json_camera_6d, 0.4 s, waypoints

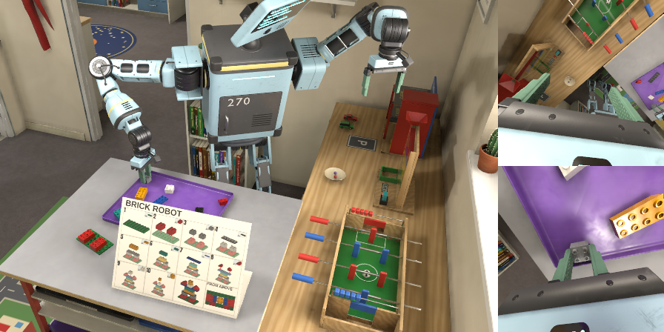R -436 49 1874, -3 80 60, -39 54 -74, 30. L 446 -256 1501, -3 81 59, -97 12 -21, 110. Base. Camera 1175, 3 -81 -59
{"right": {"position": [-0.436, 0.049, 1.874], "rotation": [0.920, 0.256, -0.297, -0.391, 0.543, -0.743], "gripper": 0.030}, "left": {"position": [0.446, -0.256, 1.501], "rotation": [0.242, 0.575, -0.782, -0.970, 0.122, -0.211], "gripper": 0.110}, "base": [0.000, 0.000, 0.000]}

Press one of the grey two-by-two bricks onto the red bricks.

{"right": {"position": [-0.437, 0.030, 1.854], "rotation": [0.902, 0.278, -0.330, -0.431, 0.532, -0.729], "gripper": 0.000}, "left": {"position": [0.446, -0.256, 1.501], "rotation": [0.242, 0.575, -0.782, -0.970, 0.122, -0.211], "gripper": 0.110}, "base": [0.000, 0.000, 0.000]}
